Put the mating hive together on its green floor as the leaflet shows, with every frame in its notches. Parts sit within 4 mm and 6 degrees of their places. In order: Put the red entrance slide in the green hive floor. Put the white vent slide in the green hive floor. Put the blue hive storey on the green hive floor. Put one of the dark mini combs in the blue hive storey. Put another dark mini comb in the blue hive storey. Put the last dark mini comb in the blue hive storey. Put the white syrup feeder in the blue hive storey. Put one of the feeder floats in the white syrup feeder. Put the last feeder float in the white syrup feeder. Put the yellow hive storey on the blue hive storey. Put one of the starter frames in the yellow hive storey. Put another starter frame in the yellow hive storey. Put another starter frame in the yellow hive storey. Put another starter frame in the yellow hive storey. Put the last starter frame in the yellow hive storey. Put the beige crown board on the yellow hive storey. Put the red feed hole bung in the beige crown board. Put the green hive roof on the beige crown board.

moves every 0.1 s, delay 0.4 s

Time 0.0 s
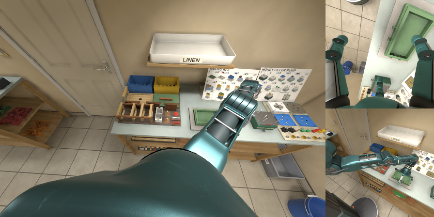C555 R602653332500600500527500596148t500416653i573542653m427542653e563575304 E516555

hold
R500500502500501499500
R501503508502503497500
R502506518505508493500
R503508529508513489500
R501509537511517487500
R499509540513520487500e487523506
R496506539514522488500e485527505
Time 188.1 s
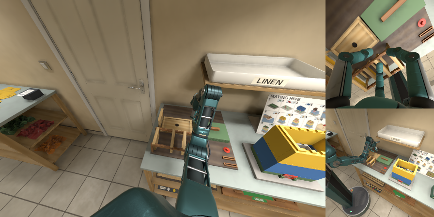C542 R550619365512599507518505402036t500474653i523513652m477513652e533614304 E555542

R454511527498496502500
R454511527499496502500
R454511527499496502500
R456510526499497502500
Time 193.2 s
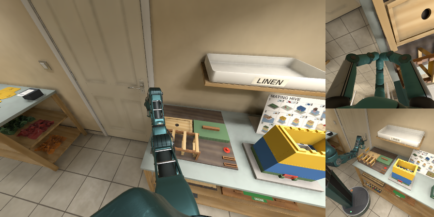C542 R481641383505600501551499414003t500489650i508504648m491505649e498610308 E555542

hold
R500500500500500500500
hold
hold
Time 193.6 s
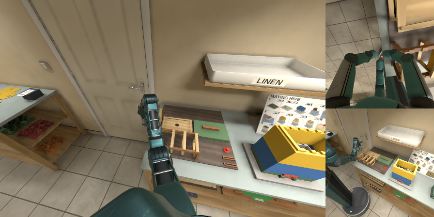C542 R475641369505600502565499424017t500483653i514508652m485508652e496620302 E555542

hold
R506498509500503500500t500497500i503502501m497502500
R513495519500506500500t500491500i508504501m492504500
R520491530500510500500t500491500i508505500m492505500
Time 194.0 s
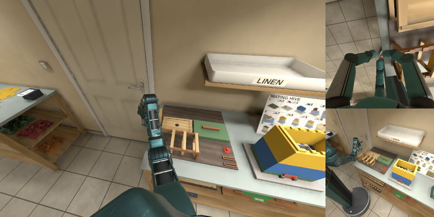C542 R474641369505600502565498424017t500483653i515508652m485508652e496620301 E555542

R524489537500512500500
R527488540500513500500
R527490539500513500500
R523498534500512500500
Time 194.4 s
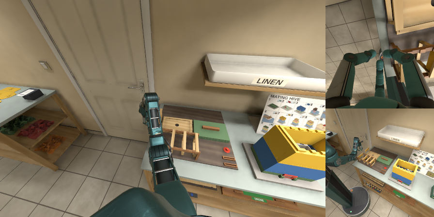C542 R477640373505600501562498421023t500480653i517510653m483510652e497617304 E555542

R517507526501509500500
R510515515501505500500
R504517506
R501512501
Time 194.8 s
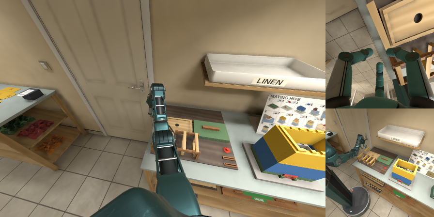C542 R488636389505600499546497411036t500474653i523513652m477513653e501602313 E555542

R500505500
hold
hold
hold
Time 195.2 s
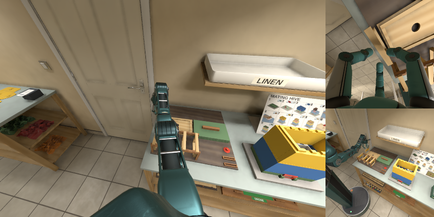C542 R492641396505600499538497408036t500473653i523513652m477513653e503594316 E555542

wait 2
R500502500
R500506500
R500511500
R500513500
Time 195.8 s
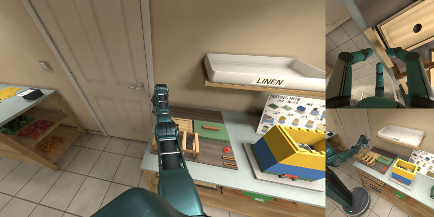C542 R492642397505600499539497408036t500473653i523513652m477513653e503595316 E555542

R500509500
hold
hold
R501500500
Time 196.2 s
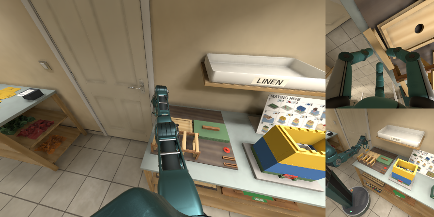C542 R492645397505600499539497408036t500473653i523513652m477513653e503596316 E555542

Rt500504500i498499500m503498500
Rt500506500i496498500m505497500
hold
Rt500506500i496498500m505497500
Ri496498500m504497500
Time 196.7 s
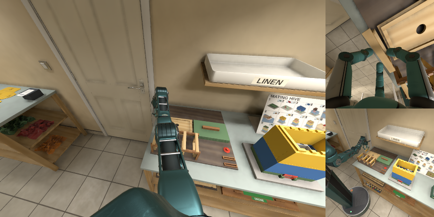C542 R492647397505600499539497408036t500473653i523513652m477513653e503596316 E555542

Rt500502499i499499499m502499499
Rt500503498i494497497m505497497
Rt500506496i490494495m508495495
Rt500508496i488493494m509495495
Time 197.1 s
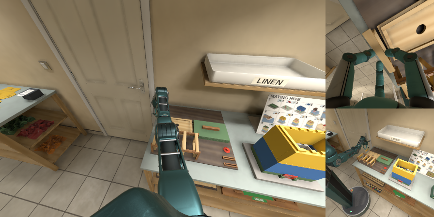C542 R493647397505600499539497408026t500480653i520511653m482510653e503596316 E555542

Ri489494495m508495496
hold
Rm507496497
hold
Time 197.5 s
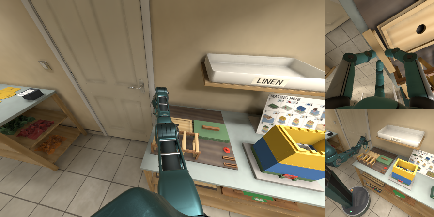C542 R493647397505600499539497408021t500483651i519511652m485508651e503596316 E555542

hold
R500497500
R500492500e499493499
R500485500e499486499
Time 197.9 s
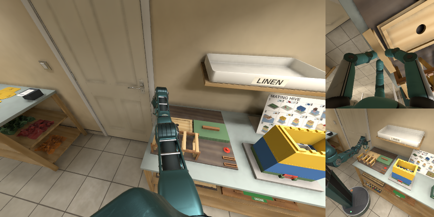C542 R493647397505600499539497408018t500485650i519511652m487507650e503596316 E555542

R500481500e499482499
R500477499e499481500
R500476499e499481500
R500480500e499481500
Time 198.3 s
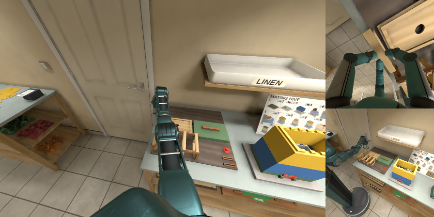C542 R493646397505600499539497408018t500485650i520511652m487507650e503597316 E555542

R500484500e499483499
R500484500e499483499
R500482500e499483499
R500484499e499484499
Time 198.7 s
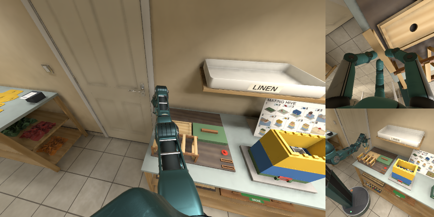C542 R493645397505600499539498408018t500485650i520511652m487507650e503597316 E555542

R500482499e499482499
R500481500e500480499
R500480500e500480500
R500480500e500481500
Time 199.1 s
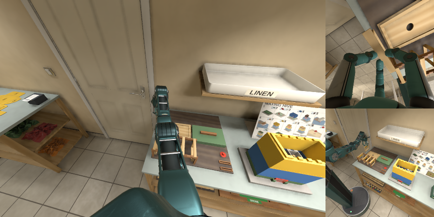C542 R492645397505600499539497408018t500485650i520511652m487507650e503597316 E555542

R500482500e500483500
R500484500e500484499
R501484500e500484499
R501483500e500483499
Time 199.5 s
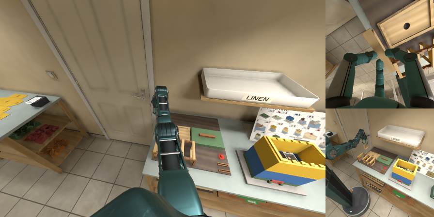C542 R492645397505600499539497408018t500485650i520511652m487507650e503597316 E555542

R500483500e500483499
R500483500e499483499
R500483499e499484499
R500482500e499483499
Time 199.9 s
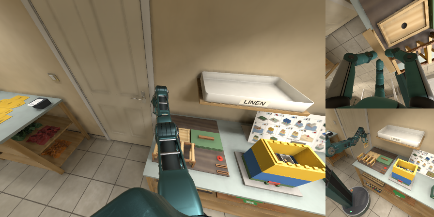C542 R493645397505600499539497408018t500485650i520511652m487507650e503597316 E555542

R500484500e499483499
R500483500e499483499
R500484499e499483499
R500487500e500483499
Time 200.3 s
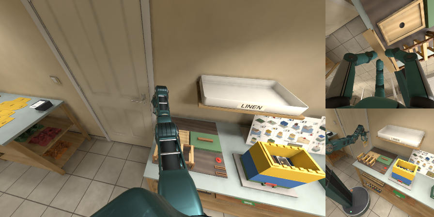C542 R493645397505600499539497408018t500485650i520511652m487507650e503596316 E555542

R500492500e500488499
Re500495499
hold
hold
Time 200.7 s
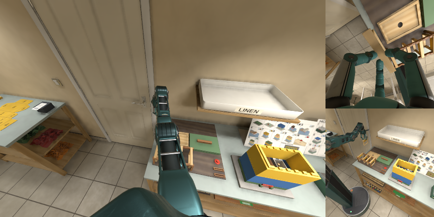C542 R492646397505600499539497408018t500485650i520511652m487507650e503597316 E555542

hold
R498497489500496499500
R495495477500492500500
R491494463500488500500
R489491454500485500500
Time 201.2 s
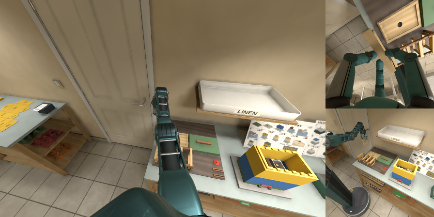C542 R492647397505600499539497408018t500485650i520511652m487507650e503596316 E555542

R488491448500482500500
R487491446499481500500
R487491447499482500500
R488492451499483500500
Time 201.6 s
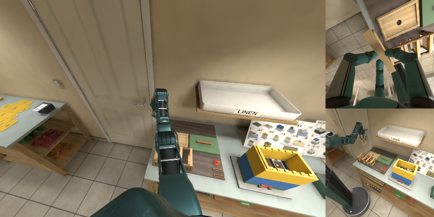C542 R491645388505600500548498412018t500485650i520511652m487507650e503608310 E555542

R490493460498486500500
R493495471498490500500
R496497485499494500500
hold
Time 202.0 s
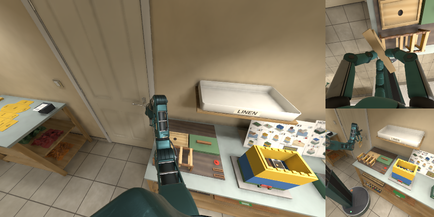C542 R486641366505600503569499427018t500485650i520511652m487507650e502623300 E555542

hold
hold
hold
B500500495
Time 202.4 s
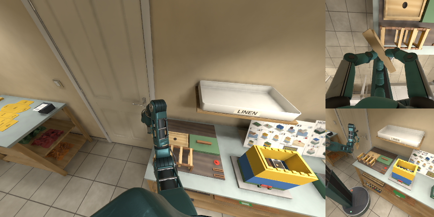C542 R483639354505600503579498439018t500485650i520511652m487507650e501628295 E555542

B500500485
B500500472
B500500460
R502500500 B500500450
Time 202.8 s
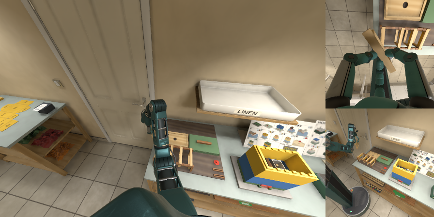C542 R483639353505600502579498439018t500485650i520511652m487507650e501628295 E555542

R502500500500501500500 B500500441
B500500433
R501499499 B500500427
B500500424
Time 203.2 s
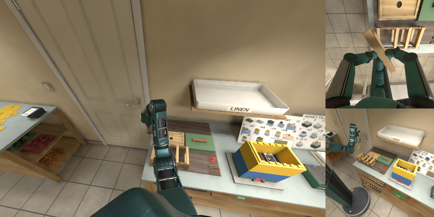C542 R483639353505600502579498439018t500485650i520511652m487507650e502628295 E555542

B500500421
B500500420
B500500421
B500500426
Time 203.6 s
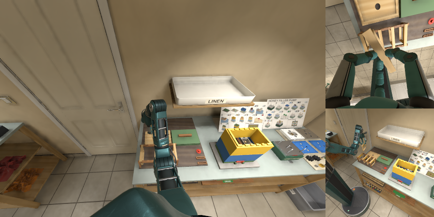C542 R483639354505600502579498438018t500485650i520511652m487507650e502628295 E555542

B500500431
B500500437
R499500500 B500500445
B500500455
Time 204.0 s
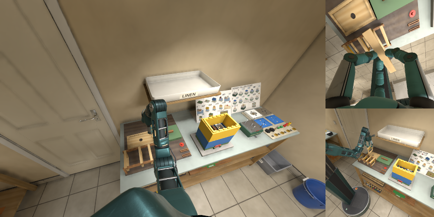C542 R483639353505600502579498438018t500485650i520511652m487507650e502628295 E555542

B500500466
R499500500 B500500478
B500500490
R498500499 B507500497
